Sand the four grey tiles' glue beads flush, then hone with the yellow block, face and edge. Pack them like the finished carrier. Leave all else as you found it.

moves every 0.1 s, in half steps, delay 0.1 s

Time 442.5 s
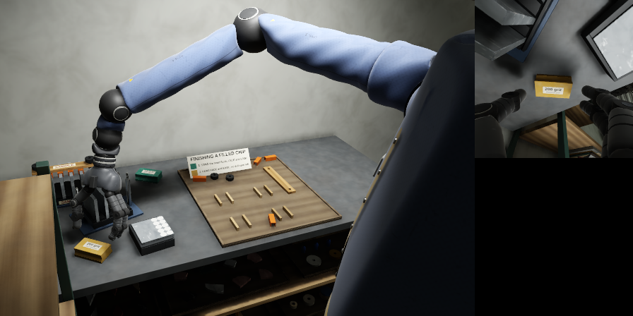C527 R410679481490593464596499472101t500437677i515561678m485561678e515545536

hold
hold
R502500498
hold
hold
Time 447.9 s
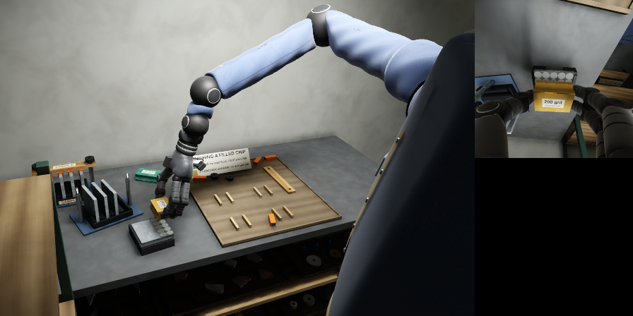C527 R455669500468593481550499413062t500457676i515541677m485541678e568544567

R506534501500498500500
R509548503
R509546503498498500500
R506536501
R504526497e496518499
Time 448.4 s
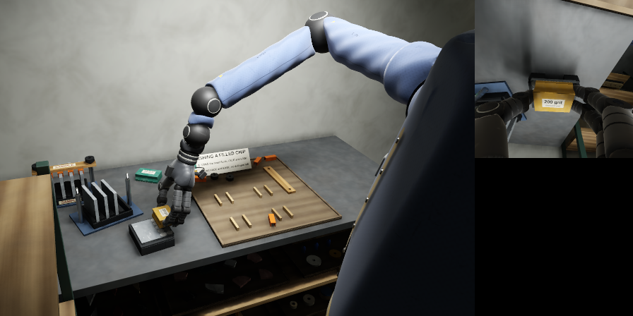C527 R457680501468593479551498414062t500457676i515541677m485541678e568551567

R501516496e496510499
Re496502499
hold
Ri500488498m500481496
hold
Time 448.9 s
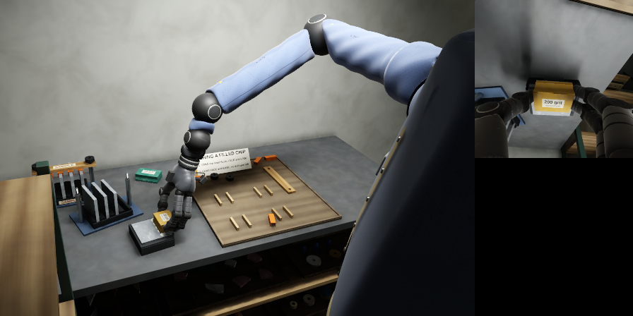C527 R457682501468592479551499414061t500457676i515541677m485540677e567551567

R510504484
R521506464
R508506487
R478506542
R481504533
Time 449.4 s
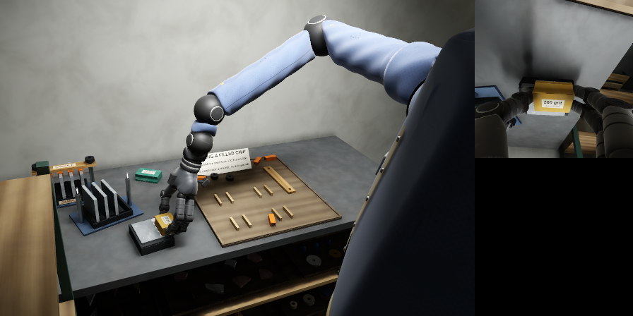C527 R458682499468592479551499414061t500457676i515542677m485541677e568551567

R518506471
R519504467
R488504524e493500497
R486504526
R517506469
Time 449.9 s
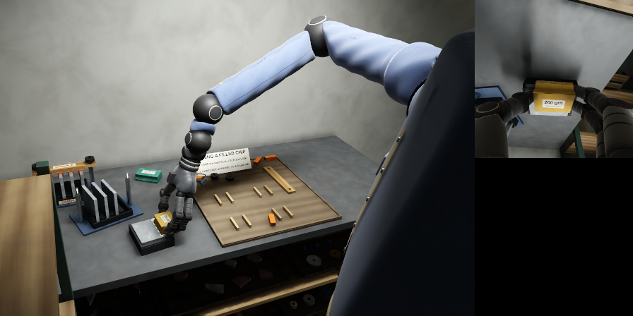C527 R456682503468592479551498414061t500457676i515541677m485541677e568551567

R519504467
R488504524
R486504526
R519506469e496502499
R519504467e496500499
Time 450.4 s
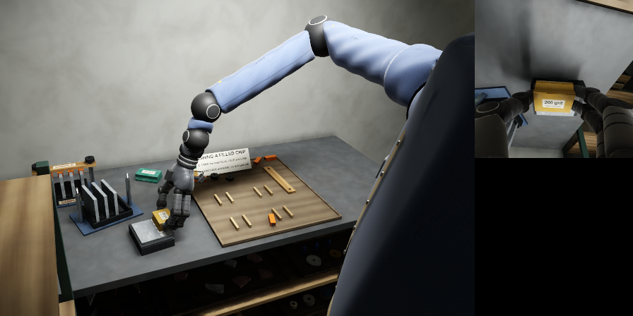C527 R456682502468592479551498414061t500457676i515541677m485540677e568551567

R488504524
R484504527
R517506469
R519504467
R488504524e496498499
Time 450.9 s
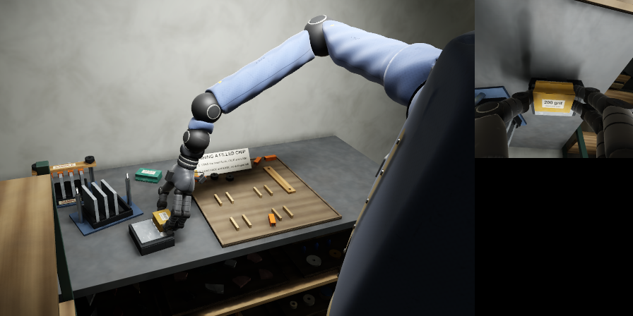C527 R458682499468592479551498414061t500456676i515541677m485540677e568552567

R486504526e496498499
R519504469
R521504466
R488504524
R484504527
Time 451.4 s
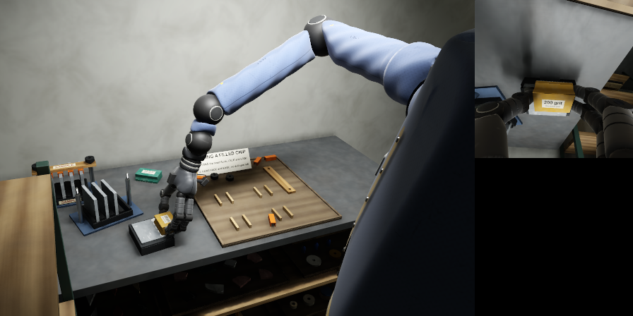C527 R457682499468592479551499414061t500457676i515542677m485541677e568552567

R517504469
R519504467
R486504525e496500499
R484504527e496500499
R517504469e496504503
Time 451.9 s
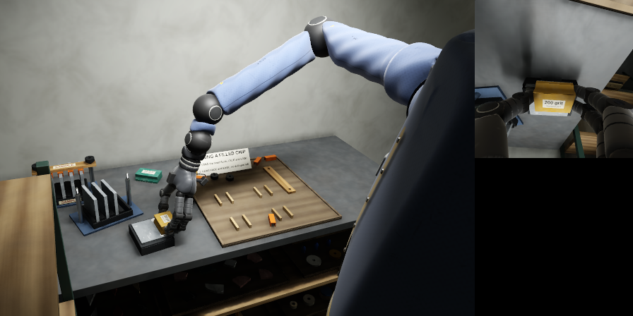C527 R455682503468592479551498414061t500457676i515541677m485541677e568551567

R521504466
R488504524
R486504528
R519504469
R519504467
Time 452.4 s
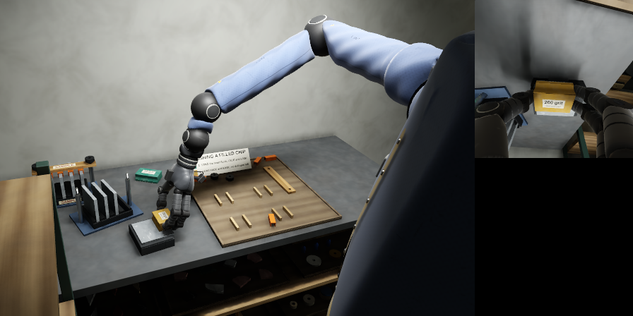C527 R456682502468592479551498414061t500457676i515541677m485541677e568552567

R486504525e496502499
R484504527e496500499
R517504469e496504499
R521504466
R488504524
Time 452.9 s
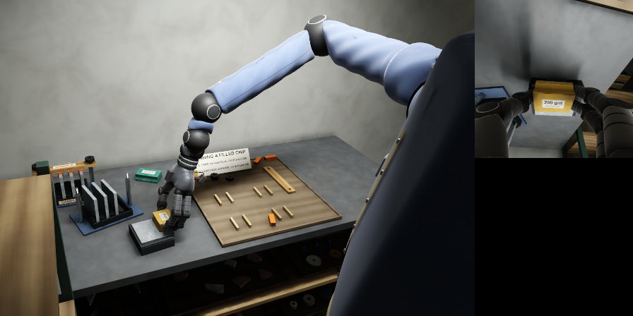C527 R458682499468592479551499414061t500457676i515541677m485541677e568551567

R486504528
R519504469
R519504467
R486504525e496502499
R484504527e492498501
